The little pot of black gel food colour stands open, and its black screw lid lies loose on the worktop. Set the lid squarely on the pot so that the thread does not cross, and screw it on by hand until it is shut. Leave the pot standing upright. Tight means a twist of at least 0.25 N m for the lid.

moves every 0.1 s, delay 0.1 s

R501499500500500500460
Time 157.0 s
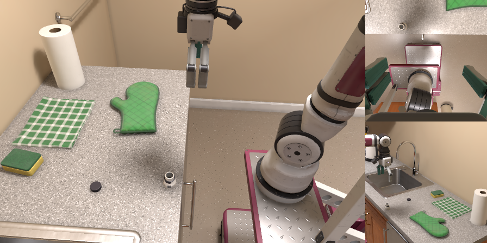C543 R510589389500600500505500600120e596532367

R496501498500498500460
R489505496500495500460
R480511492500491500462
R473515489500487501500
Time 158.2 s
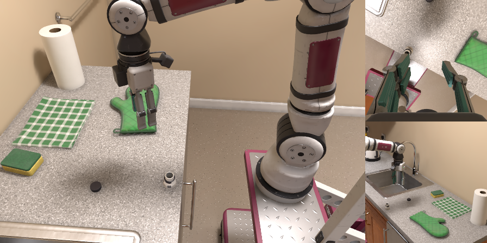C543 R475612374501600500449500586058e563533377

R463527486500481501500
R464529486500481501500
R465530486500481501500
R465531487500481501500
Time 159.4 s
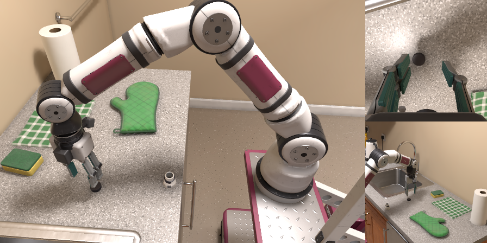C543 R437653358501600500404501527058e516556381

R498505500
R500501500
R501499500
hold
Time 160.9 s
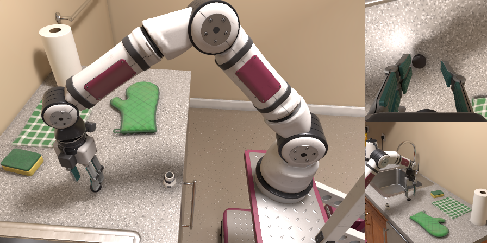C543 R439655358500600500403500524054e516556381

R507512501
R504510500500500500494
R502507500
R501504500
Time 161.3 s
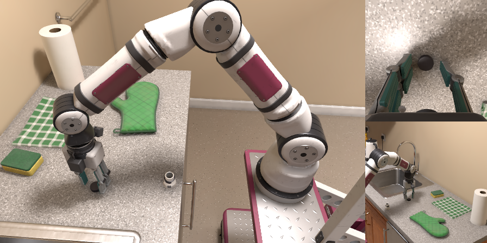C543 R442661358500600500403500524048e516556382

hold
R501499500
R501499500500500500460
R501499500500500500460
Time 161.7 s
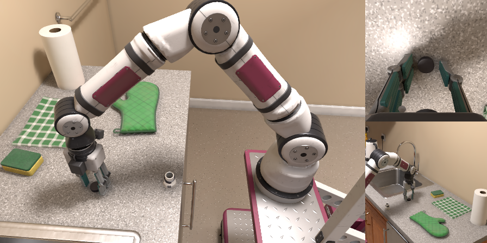C543 R442662358500600500403500524048e516556382

R501499500500500500463
hold
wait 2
R502491500500498500500
R504482500500496500500
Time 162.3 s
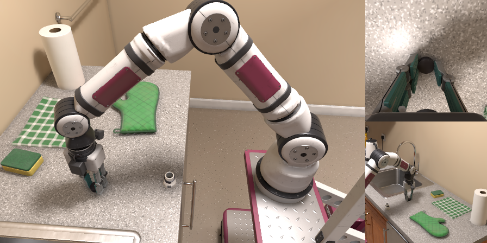C543 R442663358500600500403500524028e516556382

R509474500500494500500
R517470500500492500500
R529468500500490500500
R541469500500488500500
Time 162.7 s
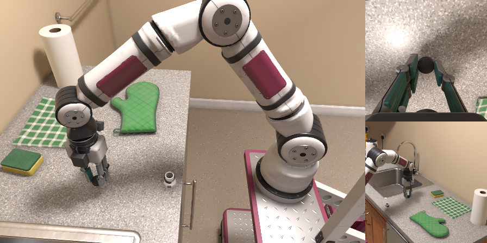C543 R446653358500600500401500515028e522551382

R549475499500487500500
R551483498500488499500
R553489499500488499500
R553494499500488499500
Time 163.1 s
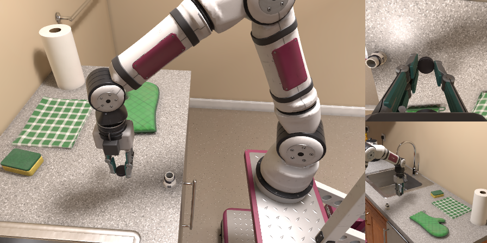C543 R466643358499600500400499497029e541540382

R550497499500489499500
R545499499500490499500
R537501499500491499500
R530502500500493499500
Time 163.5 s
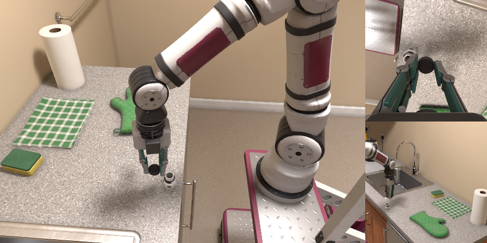C543 R484642358499600500402499482029e560533378

R521501500500495499500
R514500499500497500500
R507500500
hold
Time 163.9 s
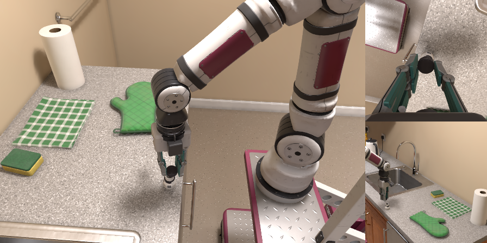C543 R496643358500600500404500472029e568532375

hold
hold
R499500503
R497503506
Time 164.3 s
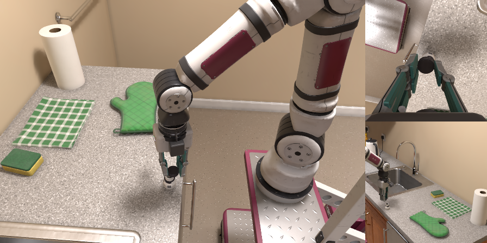C543 R497643358500600500404500472029e568532375

R495508508
R495510508
R497510506
R499509503
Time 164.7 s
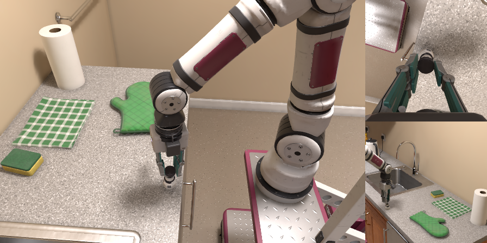C543 R494647361500600500404500472029e564532377

R500506501
R501504500
R501503500
R501503500
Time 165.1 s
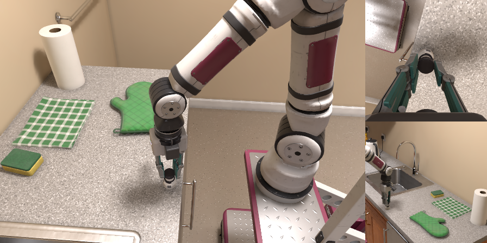C543 R494651362500600500404500472029e561533378

R501503500
R501503500
R501502500
R501502500
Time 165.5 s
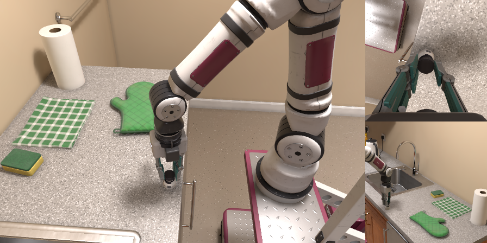C543 R494652362500600500404500472029e560533378

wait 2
R501503500500508500500
R501503500500518500500
R501504500500530500500
R501504500500541500500
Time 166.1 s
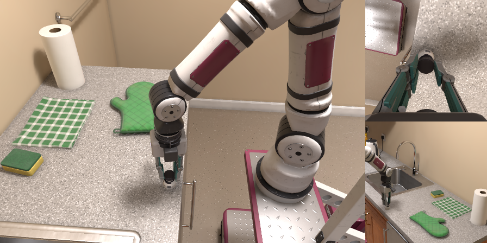C543 R494652362500600500401500484029e559533378

R501504500499550500500
R501505500499554500500
R501505500500555500500
R501505500500555500500
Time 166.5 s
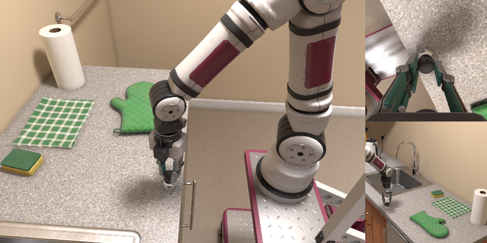C543 R494652362500600500414500551029e559533377

R501506500500555501500
R501506500500555501500
R501507500500556500500
R500507500499555500500
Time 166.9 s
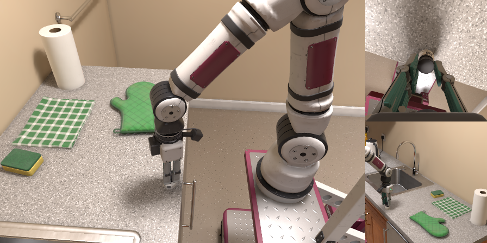C543 R494653362500600500469500595029e560533376

R500508500499555500500
R501508500500555500500
R501509500500555500500
R501510500500555501500
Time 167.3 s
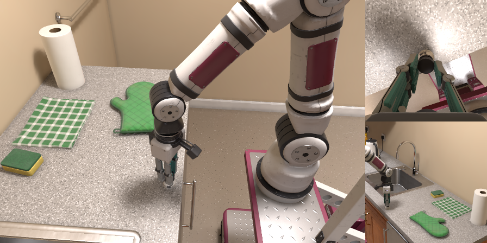C543 R494653362500600500557500582029e559533375

R501510500500555500500
R500511500499554500500
R500511500499554500500
R501512500500552500500
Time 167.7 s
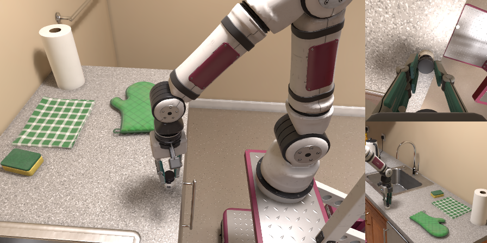C543 R494653362500600500599500515029e559533373

R501512500500547500500
R501513501500544500500
R501513501500538500500
R501513500500532500500
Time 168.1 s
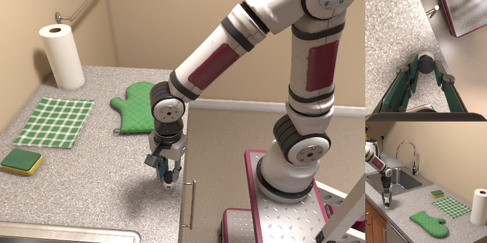C543 R494653362500600500584500446029e559533372

R501513500500528500500
R501513501500524500500
R501513501500521500500
R502513500500518500500
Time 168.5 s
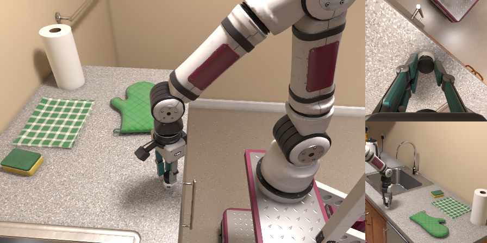C543 R494653362500600500555500417029e559533372

R502513500500516500500
R502513501500515500500
R502513501500510499500
hold
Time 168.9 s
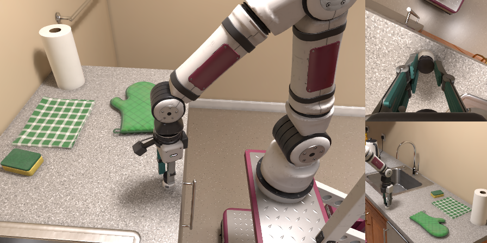C543 R494653362499600500534500406029e560533371

hold
R502506500
R502501500
R502499500
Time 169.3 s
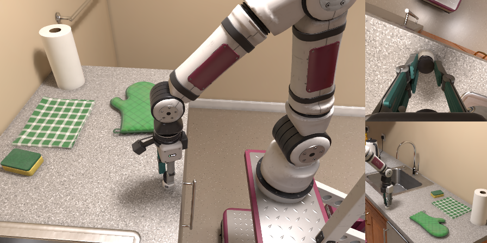C543 R494653362500600500531500405029e560533371

R502498500500500500523
hold
hold
hold
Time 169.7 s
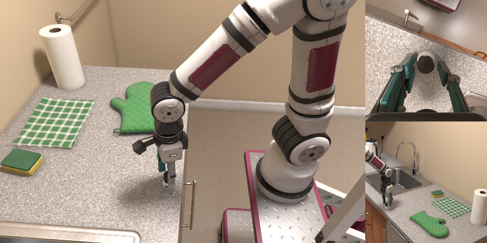C543 R494653362500600500531500405042e560533371

R501497500500500500508
R501490501
R501480501
R501469500
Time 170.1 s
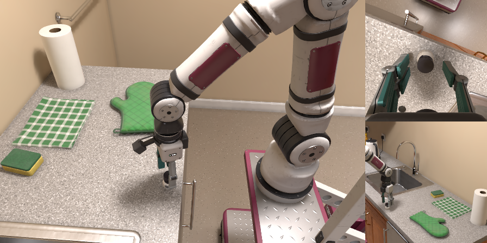C543 R494651362500600500531500405060e561533372

R500462500
R501461500
R501464500
R501474500
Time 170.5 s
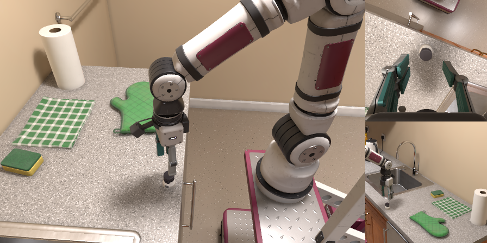C543 R494637362500600500531500405060e570532373

R500485500
R501493500
R501497500
hold
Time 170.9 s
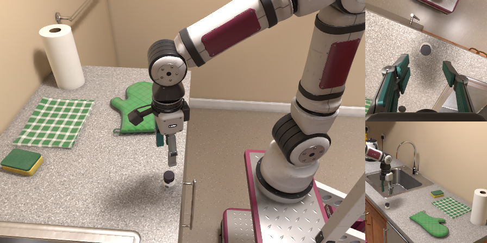C543 R494629362500600500531500405060e574531374

hold
hold
hold
hold
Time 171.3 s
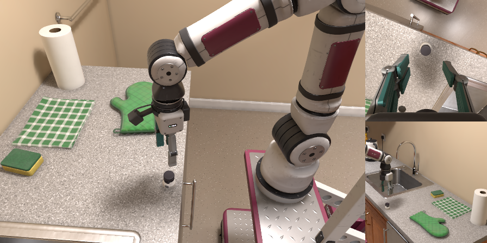C543 R494629362500600500531500405060e574531374

hold
hold
hold
hold
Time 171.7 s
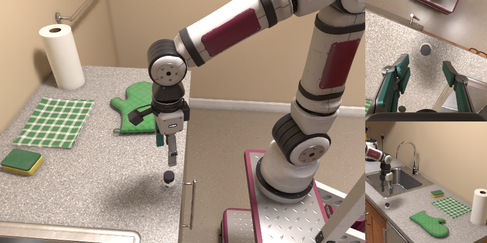C543 R494629362500600500531500405060e574531374

done
